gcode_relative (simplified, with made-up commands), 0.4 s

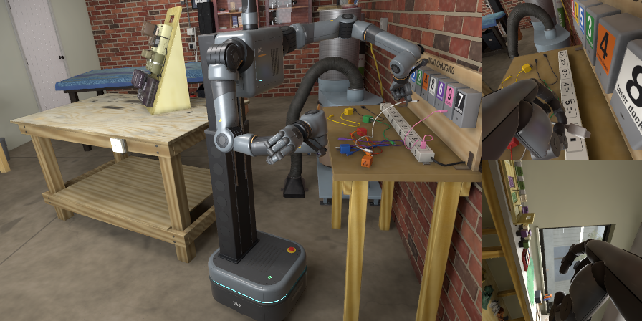R 385 -487 1055, -59 -65 -49, 45 -76 47, 16, tips 17 24 107, 26 69 109, 6 44 75, -13 40 67. L 592 396 1024, 37 17 -91, 63 -77 11, 0, tips 15 -39 107, 24 -49 109, 6 -45 63, -14 -43 56. Base. Camera 843 -1241 1438, -54 75 -39, 83 56 -8

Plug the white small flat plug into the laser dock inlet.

T2 G91 G1 X-1.7 Y-1.9 Z0.9 A-3.2 B0.5 C11.2 S0.0
